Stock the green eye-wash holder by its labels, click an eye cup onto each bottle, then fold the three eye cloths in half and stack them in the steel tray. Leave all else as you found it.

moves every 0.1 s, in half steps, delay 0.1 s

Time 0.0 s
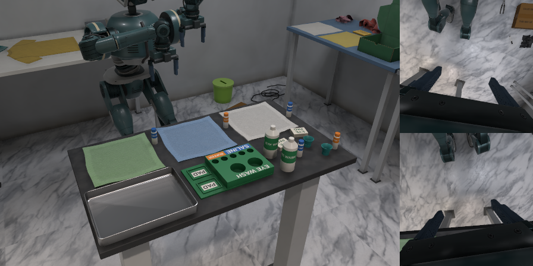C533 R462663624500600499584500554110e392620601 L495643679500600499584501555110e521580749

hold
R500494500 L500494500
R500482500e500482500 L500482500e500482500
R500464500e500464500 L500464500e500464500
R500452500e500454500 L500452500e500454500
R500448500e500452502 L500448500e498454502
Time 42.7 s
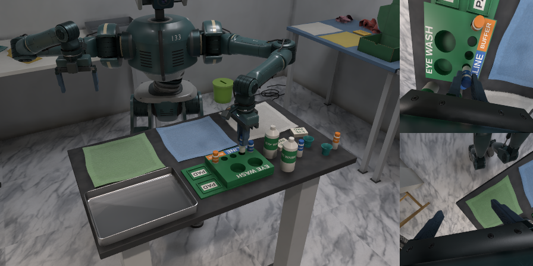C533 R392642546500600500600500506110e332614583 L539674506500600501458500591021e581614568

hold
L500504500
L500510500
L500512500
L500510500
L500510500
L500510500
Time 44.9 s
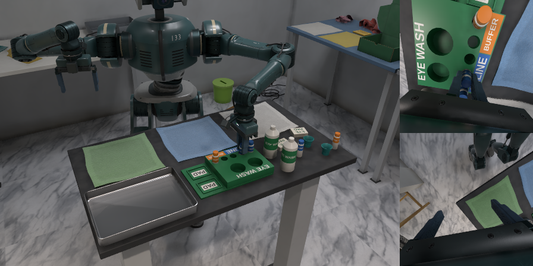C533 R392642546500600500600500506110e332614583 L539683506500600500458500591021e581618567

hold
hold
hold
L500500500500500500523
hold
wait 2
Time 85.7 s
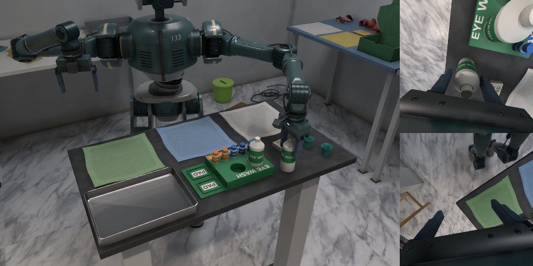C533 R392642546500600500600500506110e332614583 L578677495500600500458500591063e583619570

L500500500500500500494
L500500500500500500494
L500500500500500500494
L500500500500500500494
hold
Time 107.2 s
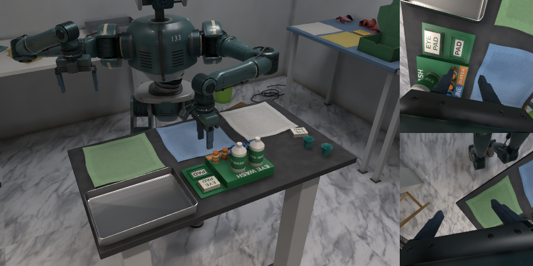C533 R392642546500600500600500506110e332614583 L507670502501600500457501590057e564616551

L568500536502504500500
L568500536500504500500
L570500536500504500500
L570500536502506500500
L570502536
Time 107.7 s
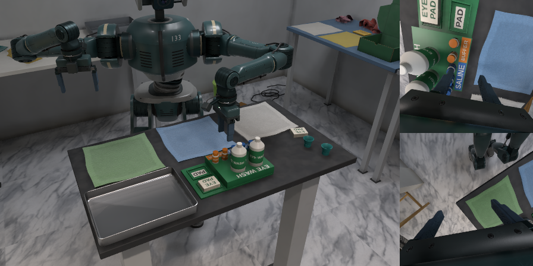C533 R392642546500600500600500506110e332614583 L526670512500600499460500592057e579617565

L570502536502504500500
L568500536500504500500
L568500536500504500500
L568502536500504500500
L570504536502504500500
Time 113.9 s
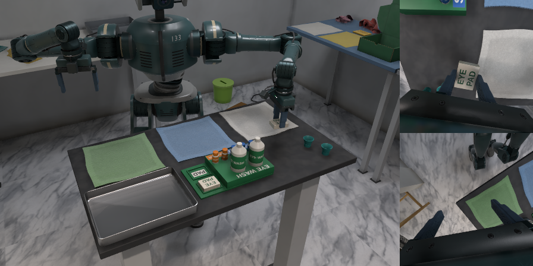C533 R392642546500600500600500506110e332614583 L575674537500600501475499597044e597621608

L430484466500492500500e490496443
L430486466500492500500e488494439
L430488466498492500500
L430490466498494500500
L430492464500494500500
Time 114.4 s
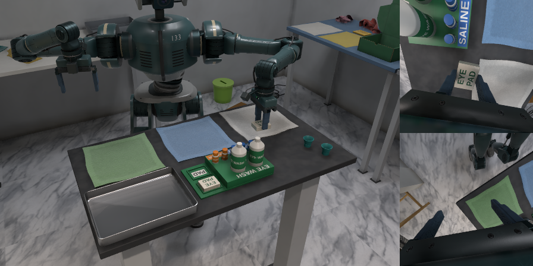C533 R392642546500600500600500506110e332614583 L557670528500600500467500594044e594621592

L430498464
L430500464500496500500
L432500464498496500500
L430500462498496500500e462496439
L430500462500496500500e460494442
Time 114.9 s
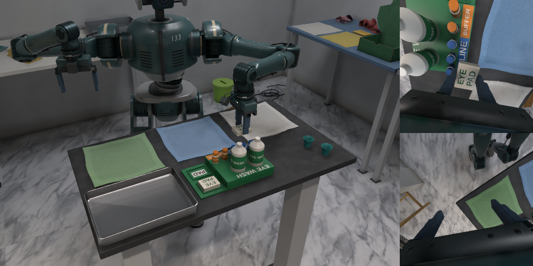C533 R392642546500600500600500506110e332614583 L538669518500600501463500593044e586621574

L430500464500496500500
L430500464498496500500
L430498464498496500500
L430500464500496502500
L432502462500496500500
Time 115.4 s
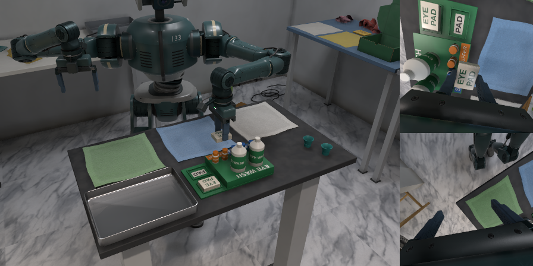C533 R392642546500600500600500506110e332614583 L519669508500600500459500591044e573620559

L434506460498496500500
L440512458498496500500
L455528452
L471542447
L483554447
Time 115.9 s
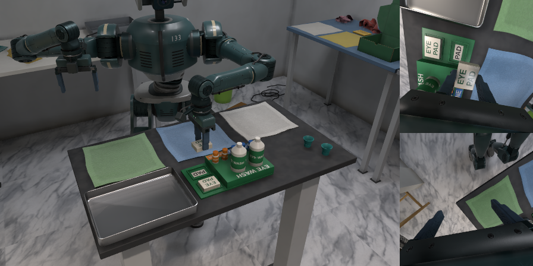C533 R392642546500600500600500506110e332614583 L502672497500600501456499590044e557622547

L492556455
L497552472
L503540488
L502524496
hold
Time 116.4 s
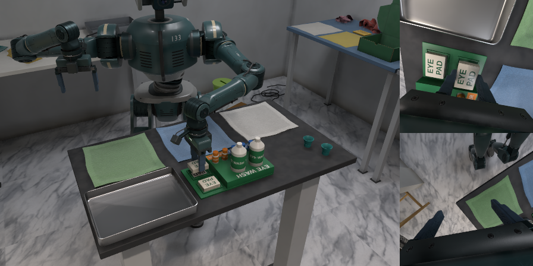C533 R392642546500600500600500506110e332614583 L500686487500600501456499590044e549628544

hold
hold
hold
L502500502
L502504502
L502508502
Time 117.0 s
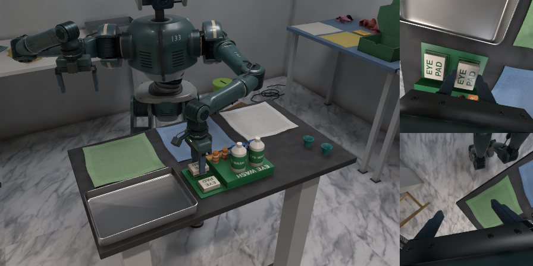C533 R392642546500600500600500506110e332614583 L500687487500600500456500590044e549628544

L500508500
L500506500
L500506500
L500508500
L500508500
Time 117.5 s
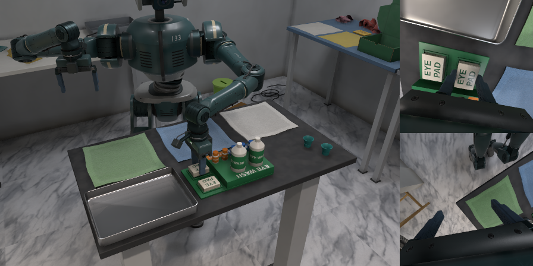C533 R392642546500600500600500506110e332614583 L500689487500600500456500590044e549629544

L498508500
L500506500
L500506500
L500506500
L500508500
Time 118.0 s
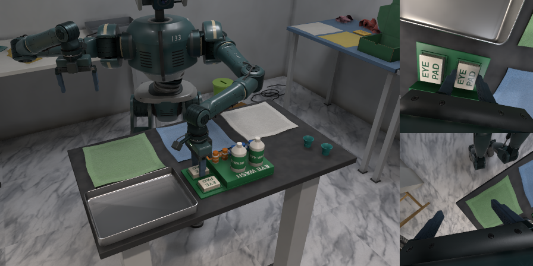C533 R392642546500600500600500506110e332614583 L500691487500600500456500590044e549630544

L500510500
L500500500
hold
hold
hold
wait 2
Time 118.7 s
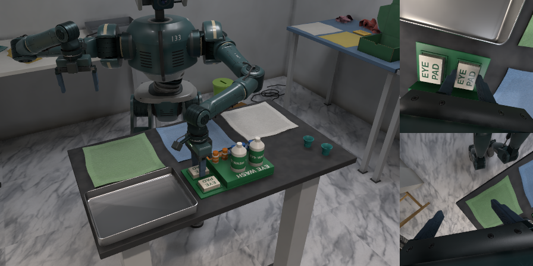C533 R392642546500600500600500506110e332614583 L500691487500600500456500590044e549630544

L500500500500500500510
hold
hold
hold
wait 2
L500484500
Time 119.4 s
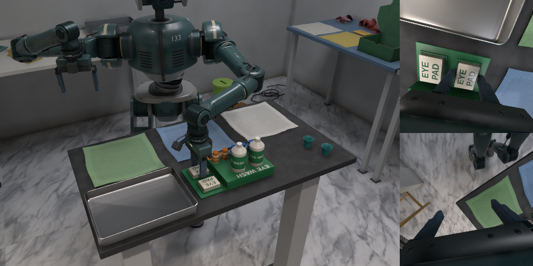C533 R392642546500600500600500506110e332614583 L500691487500600500456500590054e549630544

L500466500
L500444500
L500432502
L505426508
L514434517
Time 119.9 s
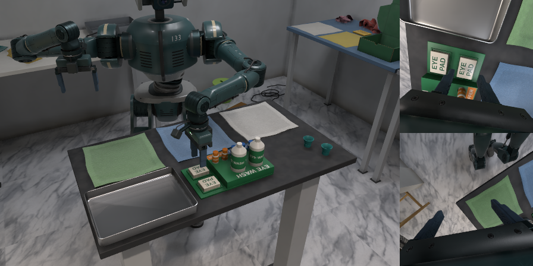C533 R392642546500600500600500506110e332614583 L500678488500600500456500590054e550625544

L525454534
L537474551
L544488560
L546494560
L550498556
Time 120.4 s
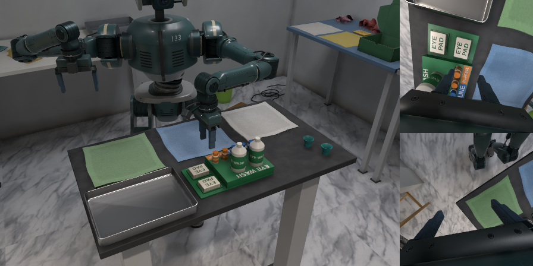C533 R392642546500600500600500506110e332614583 L509669499500600500456500590054e562620550

L555500551
L563500544
L566500538
L568500534
L569500532
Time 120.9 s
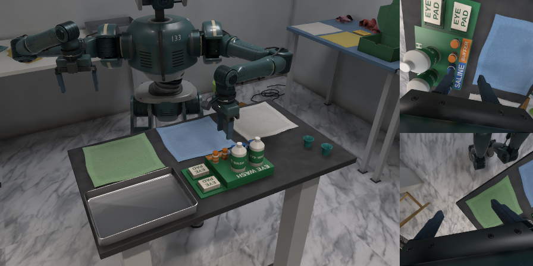C533 R392642546500600500600500506110e332614583 L525668512500600500456500590054e577621562

L567500532502502500500
L569500532
L569500532
L569500532
L569502530
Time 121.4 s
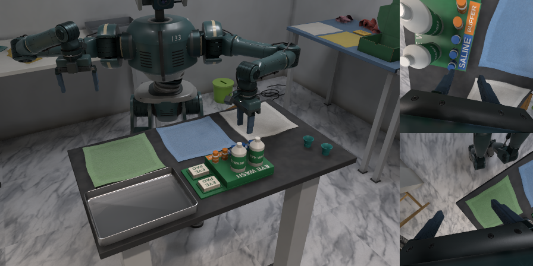C533 R392642546500600500600500506110e332614583 L544668520500600500457500590054e588621578

L569504526500502500500
L570506519
L574506513
L575508509
L575508507
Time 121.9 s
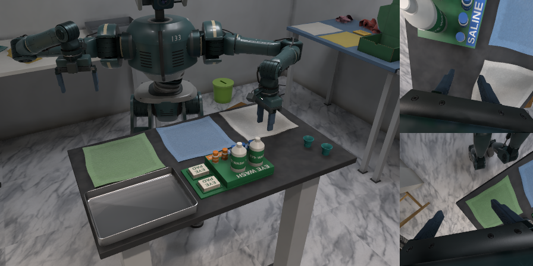C533 R392642546500600500600500506110e332614583 L565670526500600500458500591054e595621595

L575510505
L573510505
L575510505
L575510505
L575510505
